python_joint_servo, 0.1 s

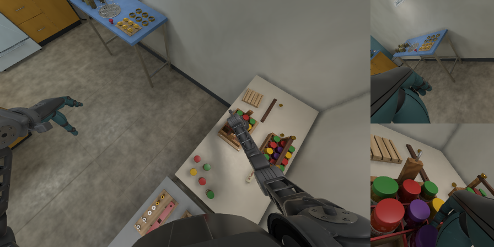R joints 6 19 -9 68 -17 -80 106, 428 -462 884, -2 0 -100, -10 -100 1, 25, tips 18 18 124, 16 71 126, 6 45 63, -10 43 56. L joints 8 62 8 130 56 -89 31, 461 363 1350, 0 0 -100, -100 0 0, 96, tips 15 12 123, 21 -106 124, 4 -106 125, -13 -107 122. Torso joints 645. Base. Camera 213 -9 1782, 33 -6 -94, -18 -98 0
right.servo_j([0.101, 0.336, -0.163, 1.185, -0.290, -1.403, 1.845])
right.gripper.move(0.025)
right.move_thumb(0.018, 0.018, 0.124)
right.move_index(0.016, 0.071, 0.126)
right.move_middle(0.006, 0.045, 0.063)
right.move_ring(-0.010, 0.043, 0.056)
left.servo_j([0.140, 1.073, 0.146, 2.267, 0.982, -1.557, 0.536])
left.gripper.move(0.096)
left.move_thumb(0.015, 0.012, 0.123)
left.move_index(0.021, -0.106, 0.124)
left.move_middle(0.004, -0.106, 0.125)
left.move_ring(-0.013, -0.107, 0.122)
torso.move(0.645)
base.move(0.000, 0.000, 0.000)

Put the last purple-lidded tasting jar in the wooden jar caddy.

right.servo_j([0.101, 0.337, -0.162, 1.184, -0.289, -1.402, 1.845])
right.gripper.move(0.028)
right.move_thumb(0.018, 0.015, 0.124)
right.move_index(0.017, 0.074, 0.126)
